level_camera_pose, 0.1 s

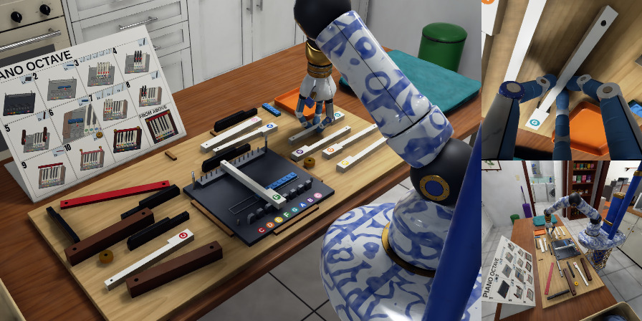R 180 727 1143, 0 100 0, -64 0 77, 13, tips 0 -16 147, 11 8 146, -12 8 146. Base. Camera 765, -1 59 81, 100 2 0
R545682536500600500436500577013t500500500i500500500m500500500 B500500500

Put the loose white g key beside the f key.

R545682536500600500436500577000t500507496i496494497m505495497
